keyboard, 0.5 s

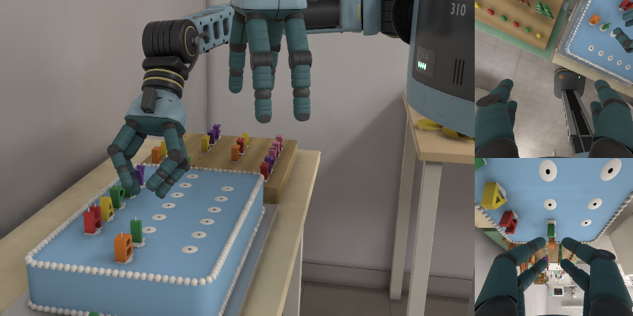R -126 295 776, -13 81 -58, 98 1 -21, 22, tips 19 -19 130, 19 19 131, -19 18 130, -19 -18 131. L 30 130 607, 0 100 0, -20 0 98, 112, tips 19 66 131, 19 -66 131, -19 -66 131, -19 66 131. Base. Camera 1314, 0 31 95, 100 -1 0

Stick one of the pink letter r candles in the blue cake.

R> d46 f3 w112 x1 thumb -1 0 1 ring 0 -1 1 L> w1
